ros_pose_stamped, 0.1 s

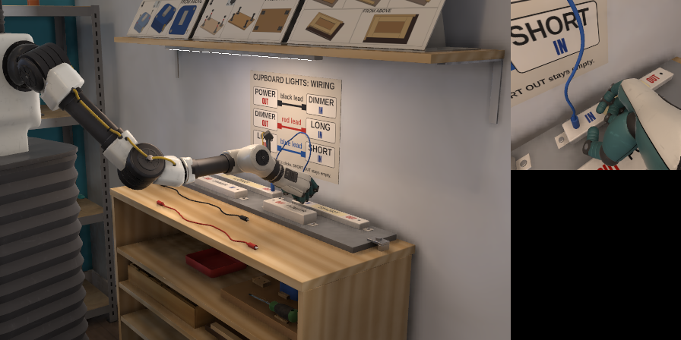R 577 -567 62, 61 26 -75, 40 -91 1, 12, tips 17 28 107, 17 66 108, 6 43 74, -10 40 66, -22 39 60. Base. Camera -927 -1509 568, 78 58 -24, 59 -81 0
pose: {position: {x: 0.5775, y: -0.5669, z: 0.0617}, orientation: {x: -0.915, y: -0.194, z: -0.347, w: 0.069}}
gripper: {position: 0.0118}
thumb: {thumb_x: 0.0174, thumb_y: 0.0279, thumb_z: 0.1065}
index: {index_x: 0.0174, index_y: 0.0661, index_z: 0.1076}
middle: {middle_x: 0.0064, middle_y: 0.0432, middle_z: 0.0745}
ring: {ring_x: -0.0101, ring_y: 0.0399, ring_z: 0.0660}
little: {little_x: -0.0216, little_y: 0.0390, little_z: 0.0597}
base: {forward: 0.0000, left: 0.0000, turn_left: 0.000}

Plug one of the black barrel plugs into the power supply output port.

pose: {position: {x: 0.5423, y: -0.5736, z: 0.0786}, orientation: {x: -0.923, y: -0.225, z: -0.309, w: 0.048}}
gripper: {position: 0.0124}
thumb: {thumb_x: 0.0174, thumb_y: 0.0275, thumb_z: 0.1066}
index: {index_x: 0.0174, index_y: 0.0664, index_z: 0.1076}
middle: {middle_x: 0.0064, middle_y: 0.0433, middle_z: 0.0746}
little: {little_x: -0.0214, little_y: 0.0390, little_z: 0.0597}
base: {forward: 0.0000, left: -0.0001, turn_left: 0.000}
